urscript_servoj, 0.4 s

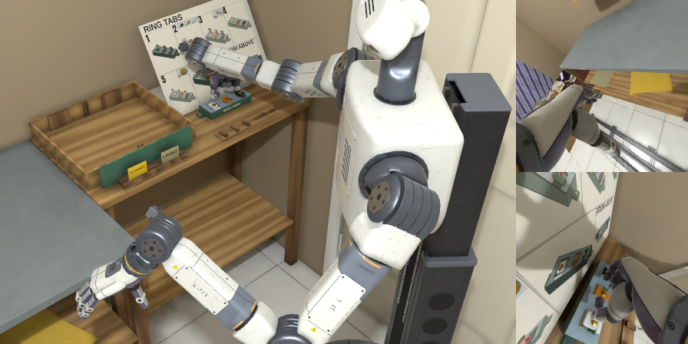R joints 29 52 3 46 5 -98 102, 373 -767 822, 0 0 -100, -75 -66 0, 22, tips 17 22 106, 17 72 108, 6 44 74, -10 41 65, -22 39 59. L joints 31 14 -20 103 11 -92 23, 602 166 912, 0 0 -100, -100 0 0, 96, tips 15 12 123, 21 -106 124, 4 -106 125, -13 -107 122, -28 -104 102. Torso joints 708. Camera 375 1083 1978, -5 -78 -62, -100 5 2
servoj([0.4993, 0.9031, 0.0577, 0.8012, 0.0906, -1.7126, 1.7721]) # right
rq_move(198) # right
set_thumb([0.017, 0.022, 0.106]) # right
set_index([0.017, 0.072, 0.108]) # right
set_middle([0.006, 0.044, 0.074]) # right
set_ring([-0.010, 0.041, 0.065]) # right
set_little([-0.022, 0.039, 0.059]) # right
servoj([0.5375, 0.2459, -0.3540, 1.7997, 0.1909, -1.6091, 0.3938]) # left
rq_move(0) # left
set_thumb([0.015, 0.012, 0.123]) # left
set_index([0.021, -0.106, 0.124]) # left
set_middle([0.004, -0.106, 0.125]) # left
set_ring([-0.013, -0.107, 0.122]) # left
set_little([-0.028, -0.104, 0.102]) # left
set_torso([0.708])

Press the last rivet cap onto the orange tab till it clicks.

servoj([0.4916, 0.9020, 0.0608, 0.7892, 0.0916, -1.6945, 1.7724]) # right
rq_move(197) # right
set_thumb([0.017, 0.021, 0.107]) # right
set_index([0.016, 0.073, 0.108]) # right
set_ring([-0.010, 0.040, 0.066]) # right
set_little([-0.021, 0.039, 0.060]) # right
